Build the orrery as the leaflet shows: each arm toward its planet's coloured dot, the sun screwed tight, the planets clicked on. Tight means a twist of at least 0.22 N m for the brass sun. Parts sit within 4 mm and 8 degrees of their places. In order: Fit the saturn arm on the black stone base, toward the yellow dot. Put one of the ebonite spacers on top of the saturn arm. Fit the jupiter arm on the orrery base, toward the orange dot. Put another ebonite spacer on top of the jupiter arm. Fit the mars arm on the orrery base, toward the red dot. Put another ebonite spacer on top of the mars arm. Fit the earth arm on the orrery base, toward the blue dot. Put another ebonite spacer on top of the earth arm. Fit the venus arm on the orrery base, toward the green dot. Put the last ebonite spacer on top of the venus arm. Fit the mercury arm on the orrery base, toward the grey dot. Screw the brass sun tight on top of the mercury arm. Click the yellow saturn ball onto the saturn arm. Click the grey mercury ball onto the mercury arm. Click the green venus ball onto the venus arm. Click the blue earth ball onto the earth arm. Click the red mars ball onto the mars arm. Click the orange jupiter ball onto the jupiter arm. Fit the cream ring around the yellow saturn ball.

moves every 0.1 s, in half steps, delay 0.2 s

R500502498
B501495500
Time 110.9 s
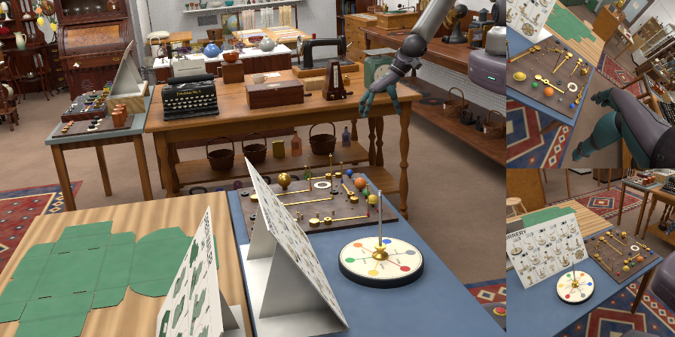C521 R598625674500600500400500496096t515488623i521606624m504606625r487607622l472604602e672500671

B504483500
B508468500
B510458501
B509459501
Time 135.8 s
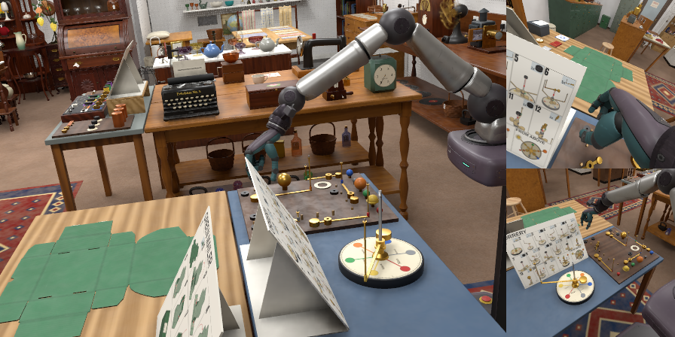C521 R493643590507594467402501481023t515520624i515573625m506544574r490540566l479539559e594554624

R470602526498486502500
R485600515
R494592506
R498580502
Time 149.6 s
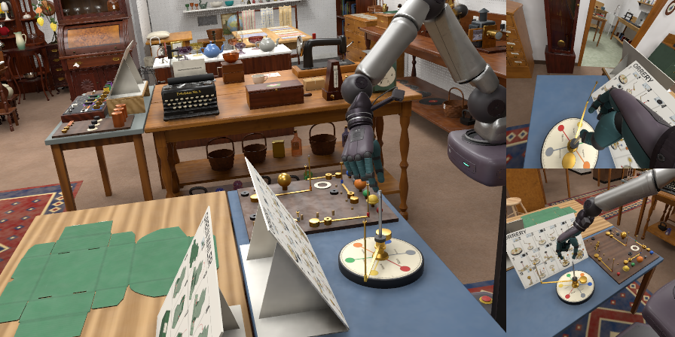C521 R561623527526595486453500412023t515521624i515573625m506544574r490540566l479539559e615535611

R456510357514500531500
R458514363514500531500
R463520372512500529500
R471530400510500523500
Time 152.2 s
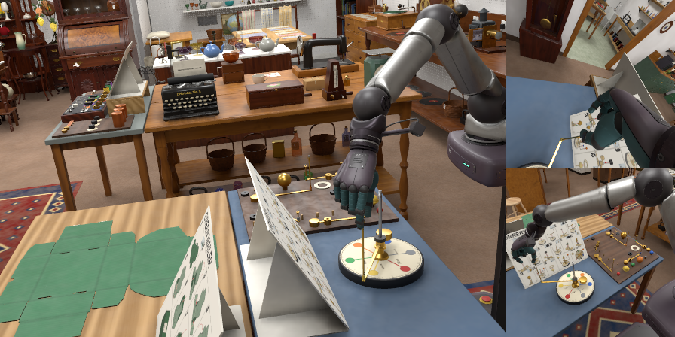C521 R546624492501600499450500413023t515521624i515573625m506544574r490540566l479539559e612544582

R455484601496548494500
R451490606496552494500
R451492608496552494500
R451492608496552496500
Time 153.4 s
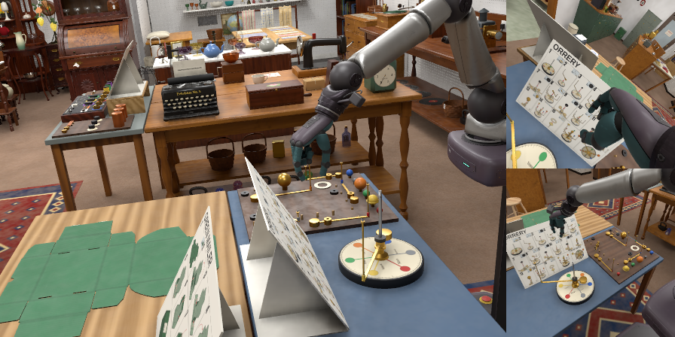C521 R524617539503599488403500476023t515521624i515573625m506544574r490540566l479539559e623534590

R462512611494552500500
R464518611494552500500
R468526612494552500500
R470532612494552500500
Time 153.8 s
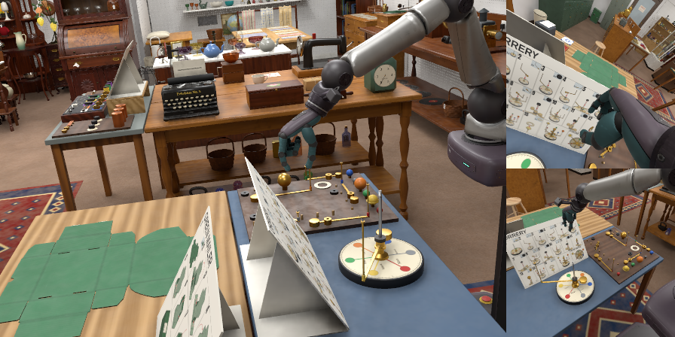C521 R517618555499599484400500504023t515521624i515573625m506544574r490540566l479539559e623534589

R474538614494552502500
R476544614494552502500
R478552614494550504500
R482558616494552504500
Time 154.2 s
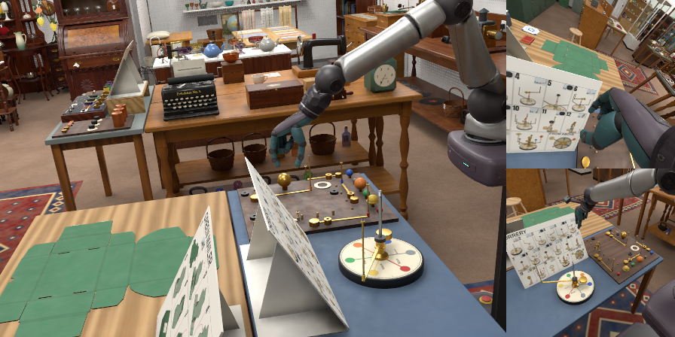C521 R511625575493598481406500535023t515521624i515573625m506544574r490540566l479539559e621536587

R484564617494552504500
R486570617494552504500
R488574617494552504500
R488576617496552504500
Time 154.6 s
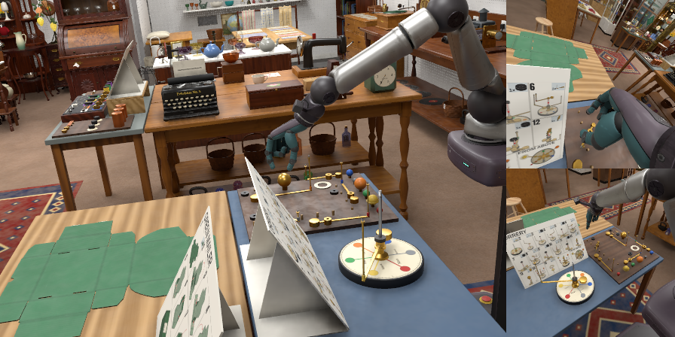C521 R508633590487597481417500556023t515521624i515573625m506544574r490540566l479539559e616540583

R490576617496552504500
R490576617496552506500
R488578617496552506500
R488578617496552506500
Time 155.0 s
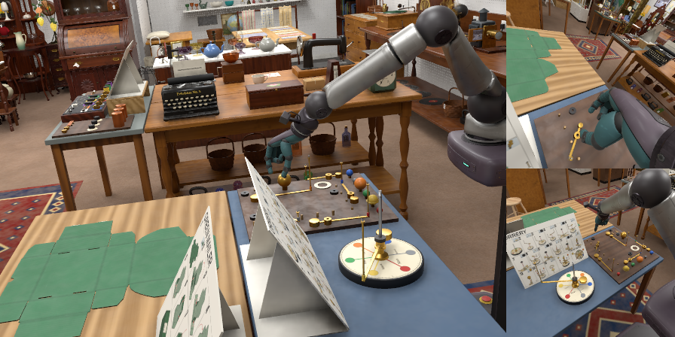C521 R506645608480596483436500577023t515521624i515573625m506544574r490540566l479539559e608549578

R488578617496552506500
R490576615498552506500
R490576615499552508500
R489574609499548508500
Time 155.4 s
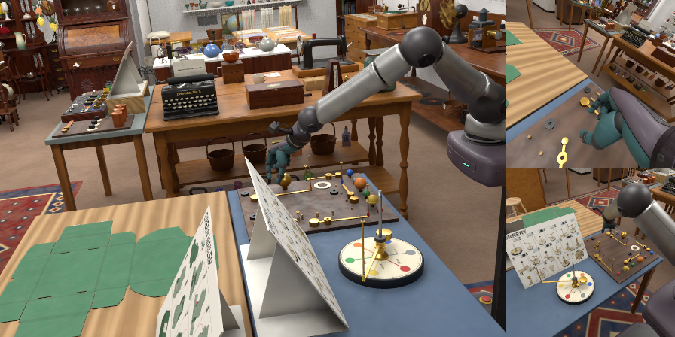C521 R503657626473595487460501592023t515521624i515573625m506544574r490540566l479539559e598561577

R492568591498540506500
R494558565498528504500
R498538536500516502500
hold
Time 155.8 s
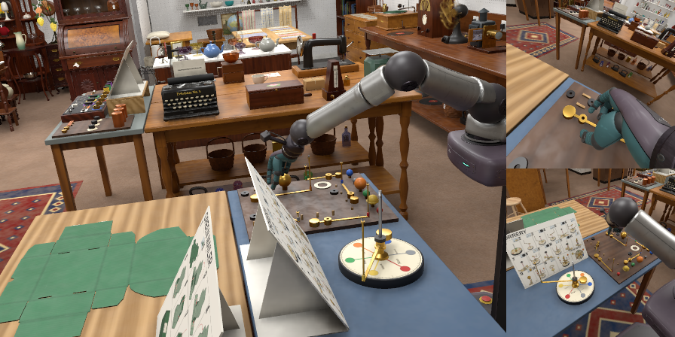C521 R501668642467594494484501599023t515521624i515573625m506544574r490540566l479539559e590574578

hold
hold
R502502502
hold
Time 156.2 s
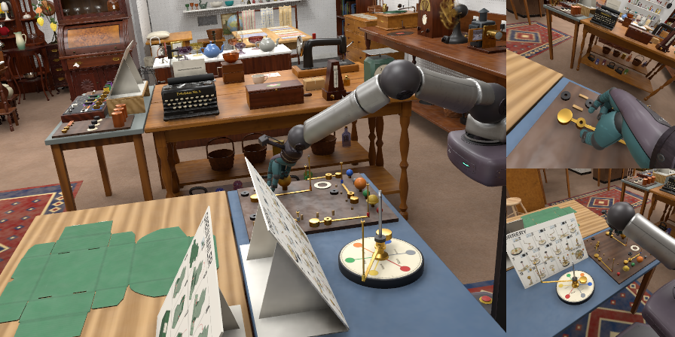C521 R501670643467594495486500599023t515521624i515573625m506544574r490540566l479539559e588577578

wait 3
R496516502t501501500i500498499
R490532501t501505500i500494499m500500498r500500498l500500499
R486544501500502502500t501500500i500499500m500500501r499500500l500500501
R486542499t500504500i500496500m500500499r500500499l500500499
R492530501t500501500i500501500m500500501r500500501l500500501
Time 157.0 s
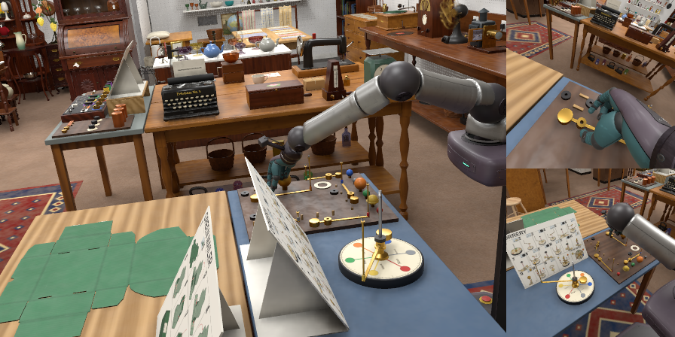C521 R500673643467594495486500599019t515523624i516570625m506544573r490540565l479539559e587580578

R496516500t500505499i500496499m500500499r500500499l500500499
Rt500501500i500499500m500500501r500500501l500500501
Rt500504499i500495499m500500499r500500498l500500499
Rt500497501i500503501m500500501r500500501l500500501
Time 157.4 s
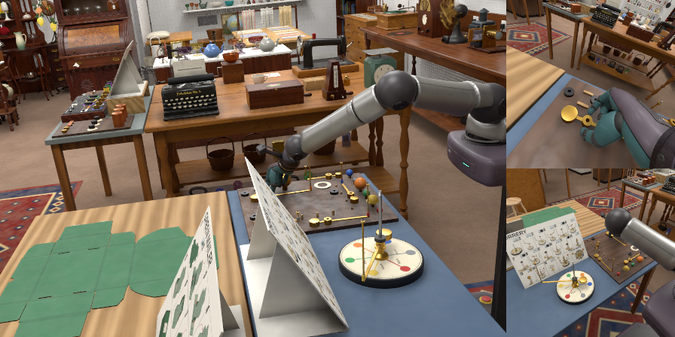C521 R498677643466594496486500599015t515526624i516568624m506544573r490540565l479539559e586584578

Rt499498501i499503501
Rt499502501i499499501
Rt500504500
Rt500505500i500494500
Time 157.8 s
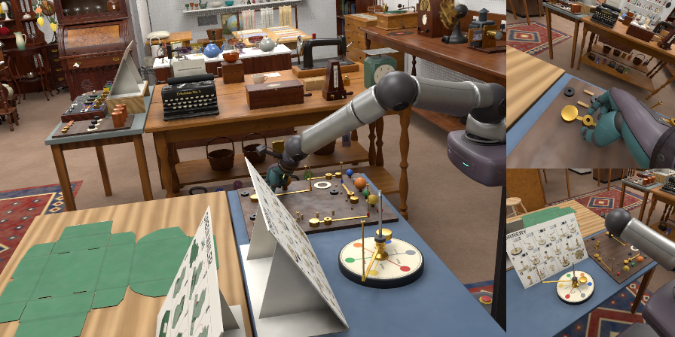C521 R498677643466594495486500599017t515524624i515570625m507544574r490540566l479539560e586584578

Rt500505500i500494500
Rt500499500i501494500
Rt500499500i501494500
Rt501504499i501496499r500500499
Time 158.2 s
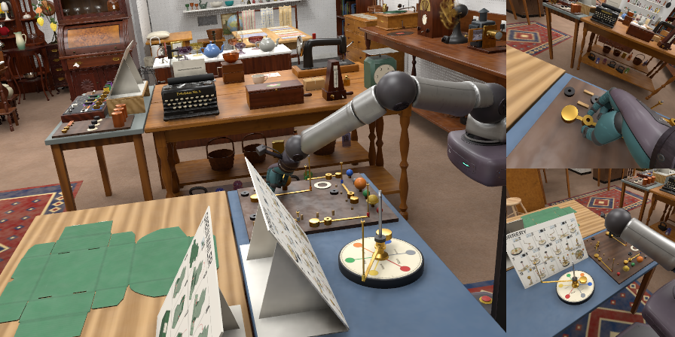C521 R498677643466594495486500599010t515529625i515564626m507544574r490540566l479539560e586584578

Rt501510498i501493498m500500498r500500498l500500498
Rt501515496i501490496m500500497r500500497l501500497
Rr500500497
R502496500500498500500i502489496m500500497r500500497l501501497
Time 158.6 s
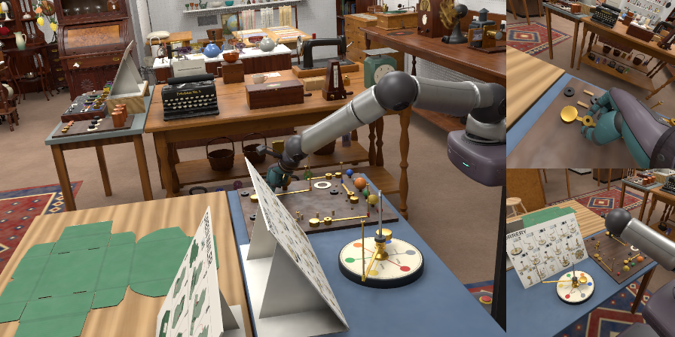C521 R498677643466594495486500599009t515529624i516561626m507544573r490540565l478539559e586584578

R502476496500494500500m500500497r500500497
R503452486500490500500t502511497i502490497m500500497r500500497l500500498
R506430464500478500500t501510498i501491498m500500497r500500497l500500498
R508418441498466500500t502508498i501492498m500500497l500500498
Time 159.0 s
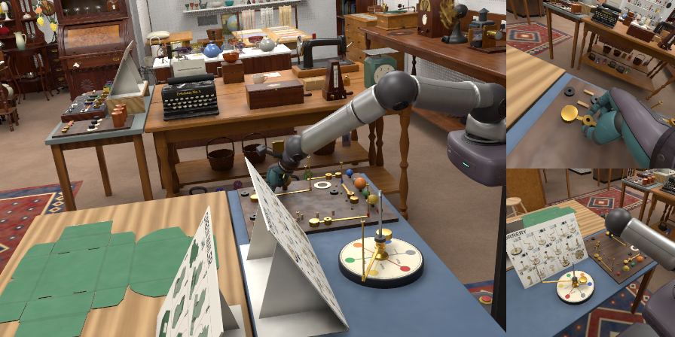C521 R498676643466594495485500599008t515530624i516562625m507544569r490540561l479540555e587581578

R509416427498456500500t502509498i501490497m500500497r500501497l500501498
R511414423500452500500t502510497i502489496m500500497l500501498
R510416419500450500500t501512497i502488496m500500497
R510416417500448500500i502488496m500501498r499501499l500501499
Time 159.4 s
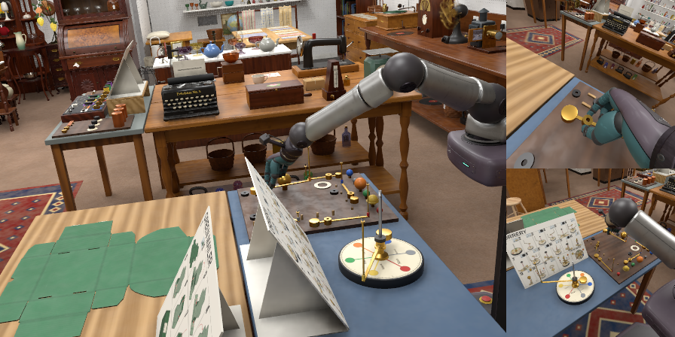C521 R499664634468594489468500595008t515530624i515562626m507544566r490541558l479540553e594566579

R508416417500448500500l500501499
R508414419498448500500
R508414419498450500500r500501499
R508414419498450500500
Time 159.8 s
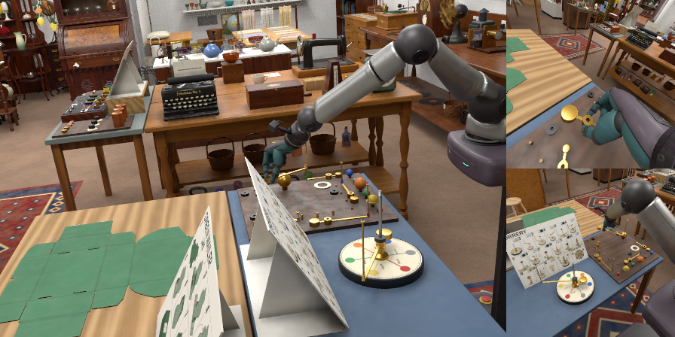C521 R501651620472594481443500582009t515530624i516562625m507545563r490541557l478542551e602551585

R510416417500450500500
R512418417500450500500
R516422419500448500500
R521428420498448500500
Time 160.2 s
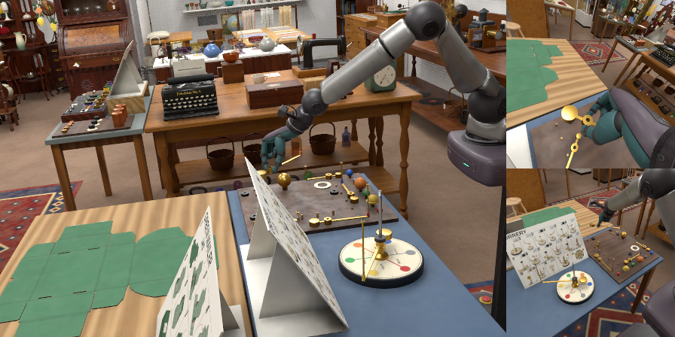C521 R502638607478594474424500564009t515530624i516562625m507545563r490542556l478542551e610540594

R527434422498448500500
R531440422498450502500
R537448423498450502500
R543456423498450500500
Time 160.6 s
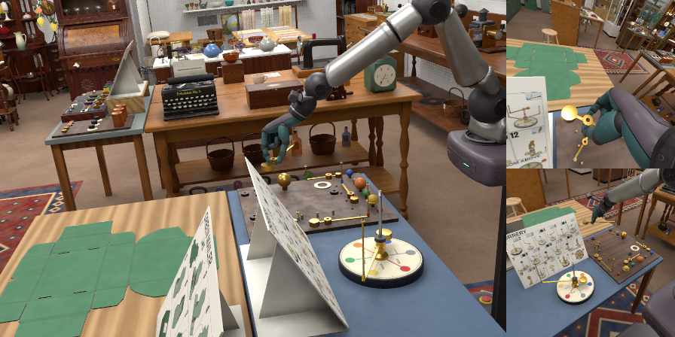C521 R505627594487594469409501541009t515530624i516562625m507545563r490542556l478542551e616534605

R549464424500450500500
R555470424500450500500
R561476426500450500500
R569484427498448500500
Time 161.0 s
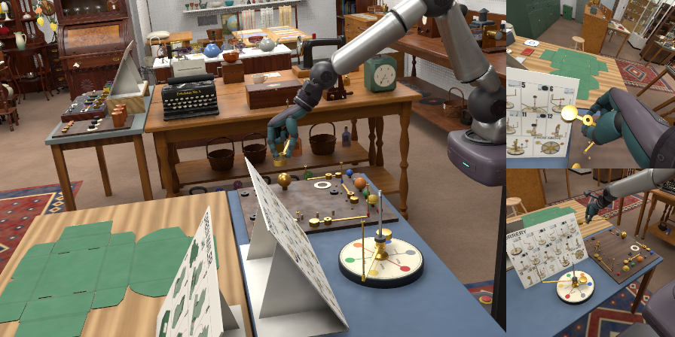C521 R512620582495594466401500515009t515530624i516562625m507545563r490542556l478542551e620531613

R575492429498448500500
R579498428498448500500
R583502428498450500500
R585506428498450500500t502513497r500501499
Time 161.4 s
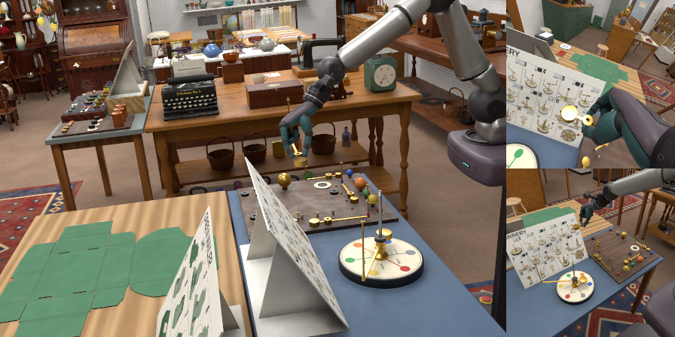C521 R523618570504594466401500488009t515530624i516562625m507545563r490542556l478542551e623530619

R585508430500450500500
R587508430500450498500
R587508430500450498500
R587508430498450498500
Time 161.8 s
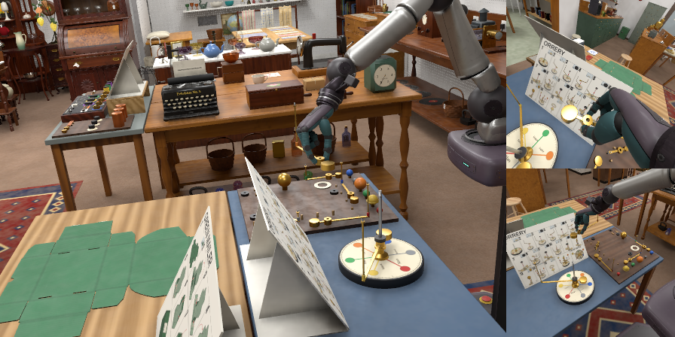C521 R536619559513594469408500462009t515530625i516562625m507545563r490543556l478542551e624530623

R587508430498450500500
R587508430498450500500
R587508430500450500500
R584510432500452500500
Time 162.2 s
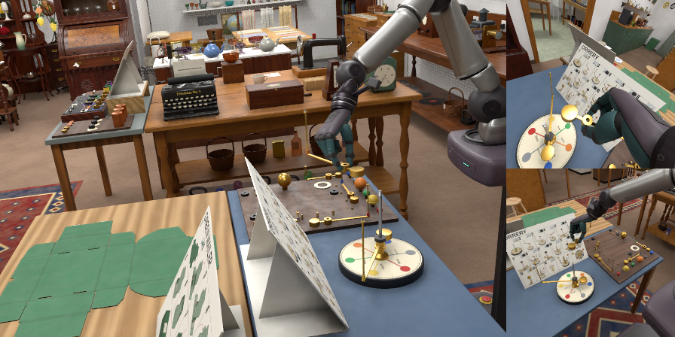C521 R550620548521594473421500438009t515530625i516562625m507545563r490543556l478542551e622531626

R568514445500460500500
R550518463498472500500
R529516480
hold
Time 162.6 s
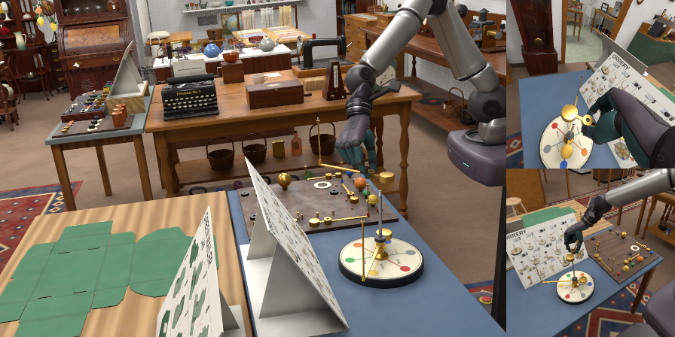C521 R562622538527594480439500421009t515530625i516562625m507545563r490543556l478542551e619533625

R506504500500498498500
hold
hold
R502500502500500500500
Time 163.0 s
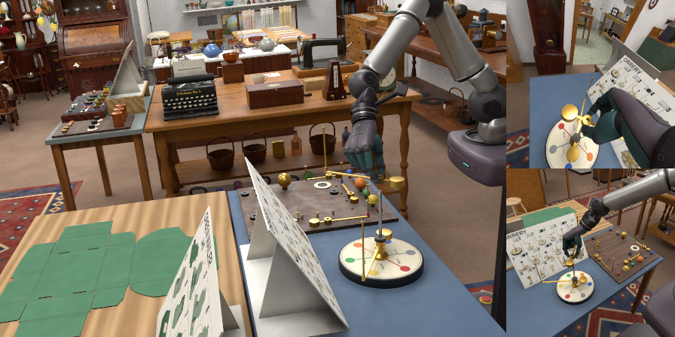C521 R565623536528594480442500418009t515530625i516562625m507545563r490543556l478542551e618534625

hold
hold
hold
R500512502502498502500
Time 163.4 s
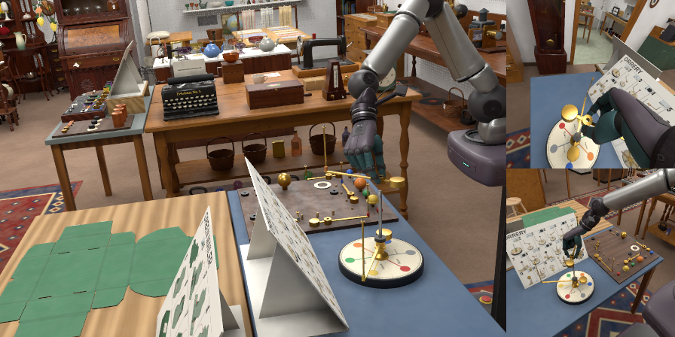C521 R565623536529594480443501418009t515530625i516562625m507545563r490543556l478542551e618534625

R500522502502496502500
R500528502
R500526502
R502522502
